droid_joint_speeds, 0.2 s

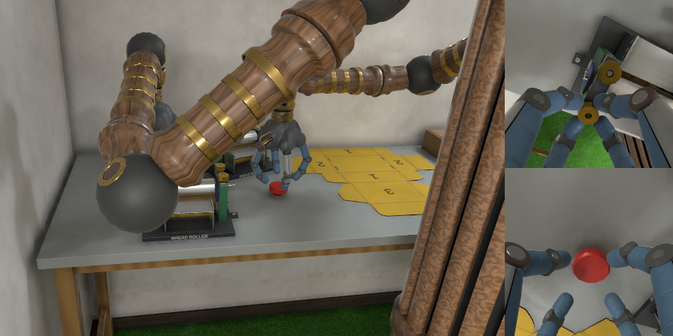R joints 8 58 -93 97 54 -97 99, 520 136 59, 7 -10 -99, 98 -17 8, 68, tips 0 -43 179, 44 0 179, 0 44 179, -44 0 179. L joints 102 50 -91 124 55 -109 166, 444 511 142, 1 0 -100, 86 -50 1, 24, tips 0 22 178, 23 0 179, 0 -22 179, -23 0 179. Torso joints 417. Base. Camera -489 649 594, 84 -35 -41, -36 -93 6

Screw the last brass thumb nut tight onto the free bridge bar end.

[0.00, 0.00, 0.00, 0.00, 0.00, -0.01, 0.00, 0.65, 0.000, 0.000, 0.000, 0.000, 0.000, 0.000, 0.000, 0.000, 0.000, 0.000, 0.000, 0.000, -0.04, 0.38, -0.22, 0.02, 0.23, 0.30, -1.36, 0.91, 0.000, -0.010, 0.000, -0.010, 0.000, 0.000, 0.000, -0.004, 0.001, 0.015, 0.000, 0.000, -0.004, 0.000, 0.000, 0.00]
